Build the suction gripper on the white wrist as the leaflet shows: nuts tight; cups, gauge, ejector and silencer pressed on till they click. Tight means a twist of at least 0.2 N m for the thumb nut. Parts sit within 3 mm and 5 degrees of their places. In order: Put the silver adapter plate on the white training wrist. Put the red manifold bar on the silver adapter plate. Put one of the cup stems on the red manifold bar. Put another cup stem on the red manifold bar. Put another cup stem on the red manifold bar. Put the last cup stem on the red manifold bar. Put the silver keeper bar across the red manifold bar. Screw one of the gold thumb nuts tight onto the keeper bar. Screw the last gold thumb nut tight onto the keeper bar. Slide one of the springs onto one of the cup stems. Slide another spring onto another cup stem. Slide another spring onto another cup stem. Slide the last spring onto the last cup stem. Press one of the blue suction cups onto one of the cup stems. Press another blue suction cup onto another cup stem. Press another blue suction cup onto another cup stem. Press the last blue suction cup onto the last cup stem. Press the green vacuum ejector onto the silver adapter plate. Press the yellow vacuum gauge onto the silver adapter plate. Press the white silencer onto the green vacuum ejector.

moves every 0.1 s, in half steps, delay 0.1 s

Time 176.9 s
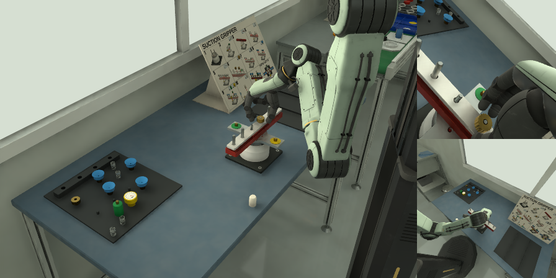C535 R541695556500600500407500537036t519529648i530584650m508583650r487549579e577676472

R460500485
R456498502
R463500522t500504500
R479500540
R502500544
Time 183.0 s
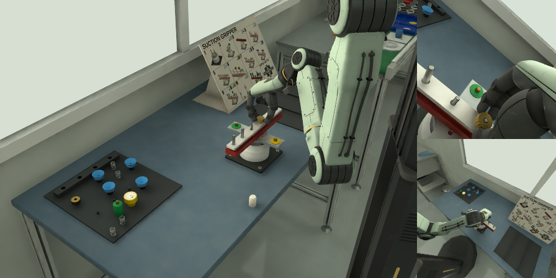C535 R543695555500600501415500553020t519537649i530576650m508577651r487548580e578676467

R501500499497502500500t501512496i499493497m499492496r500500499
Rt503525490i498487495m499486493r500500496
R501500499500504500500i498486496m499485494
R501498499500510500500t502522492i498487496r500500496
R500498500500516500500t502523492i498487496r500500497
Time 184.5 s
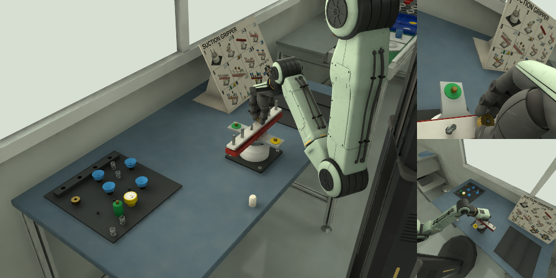C535 R541695555500600500479500598015t517540648i531570649m509579651r487551568e583675455

R508500501500542497500t503521492i498492497m498480491
R507498499499532499500t501524491i498491497m498479491
R510498499499520499500t501526490i498490497m499478490
R510500499
Rt502527489m499477490
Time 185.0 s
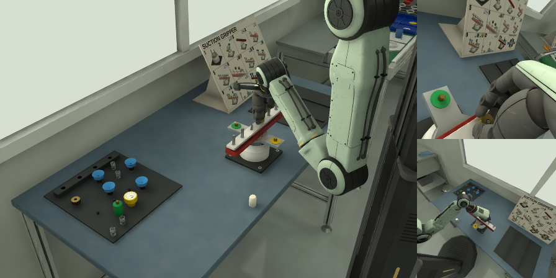C535 R541695555499600501511499599013t522542648i531569649m508578651r487552568e584675458

Rt502526490i498492497
Rt501519493i498494498m499483493
R511498498t501507498i499498499m501494498
Rt501500500i500501500m501500500
Rt500499500m501500500
R510498499m500500499
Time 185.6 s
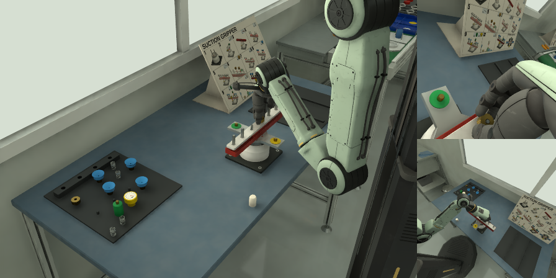C535 R541695555500600501511500599016t523540648i531571649m508580651r487552568e584675458

Rt499500499i499500499m500500499
Rt500498499i499501499m500503499
Rt499493500i499507500m500506500r500498503
Rt497490501i499509501m500505500r500499506
Rt497493501i499509500m500501499r500499506
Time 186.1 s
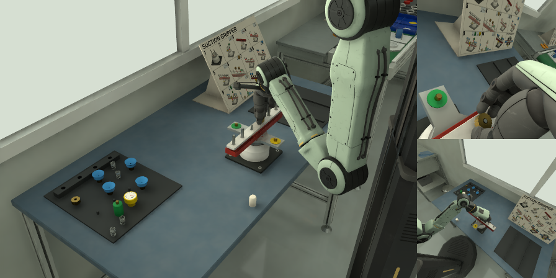C535 R542695555500600500512500599030t522533648i531579649m508585651r487550571e584675459

R499496499i500504500m500497499r500499507
R497480500t499500500i500500501
R493464498500498500500i500498500r500498504
R472458490500492500500
R446462481499484499500r500499502
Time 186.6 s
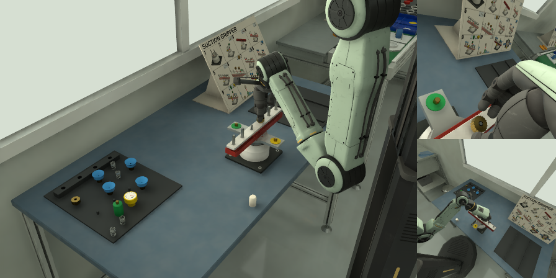C535 R539688554500600501510499600033t519530648i530582650m508582650r487548579e582676462

R421474474499478499500r500500501
R403486469499474501500
R394494465499472501500
R396498464499472501500
R397502463499472501500
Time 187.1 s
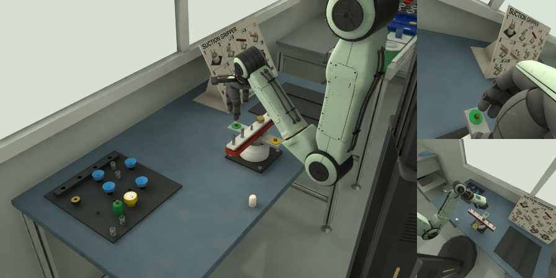C535 R514684545501600501486499599033t519530648i530582649m508582650r487548580e575676470

R396502461499472501500
R396504461499470501500
R396506461499470501500
R398508460497472503500
R399510459498470504500
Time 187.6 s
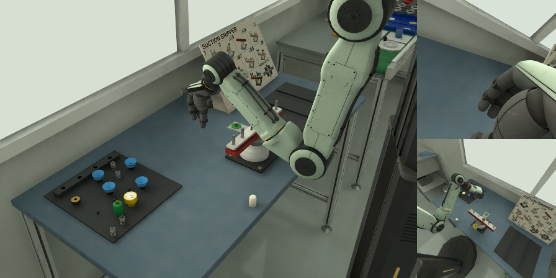C535 R485685534501600500460500592033t519530648i530582649m508582650r487548580e564675475

R398512457500470503500
R401514454499470501500
R401518454499470501500
R402520453500470503500
R402520450500470503500
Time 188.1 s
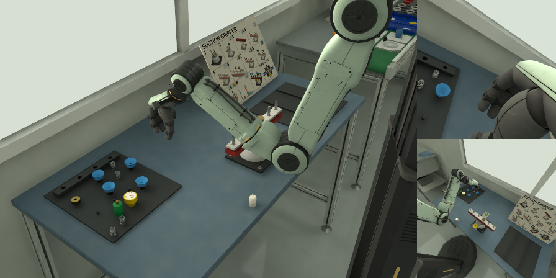C535 R458689522501600500436500577033t519530648i530582649m508582650r487548580e552672477

R402522450498470504500
R405524450497470503500
R407526449499470501500
R407528449500470503500
R408530448500472503500
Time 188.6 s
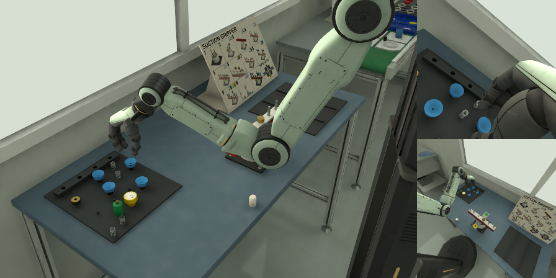C535 R431696508501600500417501555033t519530648i530582649m508582650r487548580e537667477

R410530446500472503500
R410532446500470503500
R410534446498470504500
R414538448498472504500
R426540456500476503500
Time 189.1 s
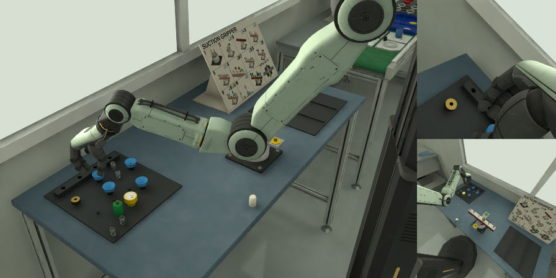C535 R406705493501600500405501530033t519530648i530582649m508582650r487548580e520658476

R441540464500480503500
R466532480498488504500
R488522492
R497512497
R500504500
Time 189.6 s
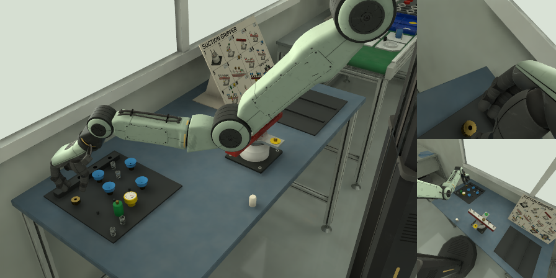C535 R398713488500600500402500521033t519530648i530582649m508582650r487548580e514653475

hold
R500502500500500500500
R500504500
R497520500
R496538498500498500500
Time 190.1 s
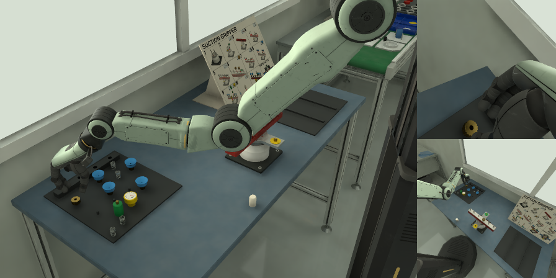C535 R397715488500600500402500521033t519530648i530582649m508582650r487548580e513653476

R499548499
R500550500500500500500m500499500
R500536500t500504500i500497500m500495500
R500518500t500508500i500493500
Rt500509500i500491500m500495500
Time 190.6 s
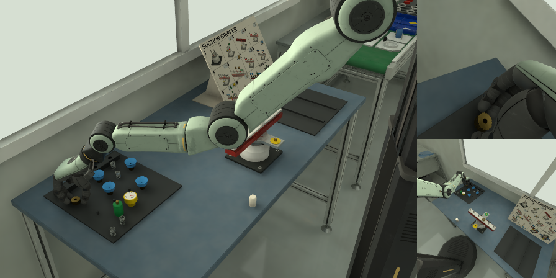C535 R397725487500600500402500520026t519534648i530579650m508578650r487548580e511651476

Rt500503500i500497500m500495500
R500500500t500499500i500501500m500499500
Rt501505498i500499499m499498498r500500499
Rt501512497i499495499m499496498r500500496
Rt501507498i500497499m500498499
